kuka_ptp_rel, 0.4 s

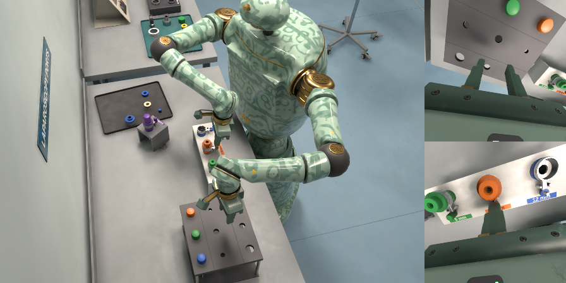R joints 108 -2 -104 109 -120 94 -71, 344 59 134, 11 -5 -99, -43 -90 0, 0. L joints 110 56 -95 87 134 -116 -124, 538 362 231, 0 0 -100, -23 -97 0, 40. Torso joints 283. Base. Camera 920 810 1254, -38 -52 -76, -80 59 0

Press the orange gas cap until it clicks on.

R: PTP_REL {A1 -1.09, A2 0.97, A3 -1.51, A4 -1.45, A5 -0.50, A6 -1.51, A7 -1.52}
L: PTP_REL {A1 -0.20, A2 -0.54, A3 0.00, A4 -0.85, A5 -0.02, A6 -0.01, A7 -0.32}
